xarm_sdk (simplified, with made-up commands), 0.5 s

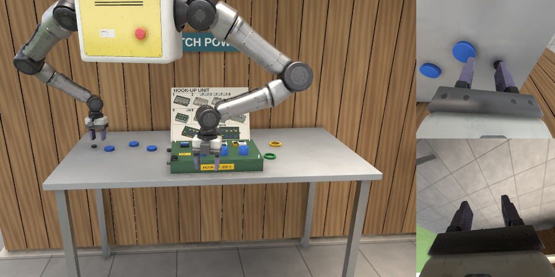R -48 -264 133, -1 0 -100, 1 -100 0, 58. L 335 355 67, -1 0 -100, -6 100 0, 42. Base. Camera -1127 -470 614, 93 17 -33, 19 -98 0
right.set_servo_cartesian([-47.7, -263.7, 133.3, -179.9, 0.7, 0.6])
right.set_gripper_position(524)
left.set_servo_cartesian([335.1, 354.7, 66.7, -180.0, -0.3, -176.5])
left.set_gripper_position(383)
base.move(0.0, 0.0, 0.0)

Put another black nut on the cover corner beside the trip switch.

right.set_servo_cartesian([-47.7, -263.8, 133.4, -180.0, 0.7, 0.6])
left.set_servo_cartesian([356.9, 398.0, 50.3, -180.0, -0.3, -177.0])
base.move(-0.1, 0.0, 0.0)
